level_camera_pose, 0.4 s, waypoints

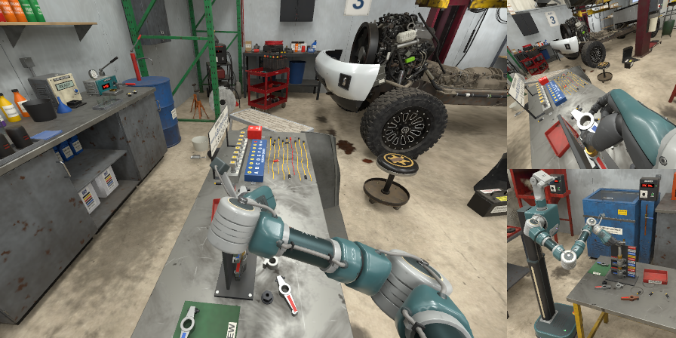R -20 386 445, -37 65 66, 86 -2 51, 18, tips 16 24 124, 17 68 126, 6 45 63, -10 43 56, -22 42 51. Base. Camera 1508, 0 55 84, 100 0 0
R495596361463565566586498551018t500500500i500500500m500500500r500500500l500500500 B500500500

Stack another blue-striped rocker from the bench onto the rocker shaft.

R491604362460564566585500552003t504526492i502474491r501499500l501499501
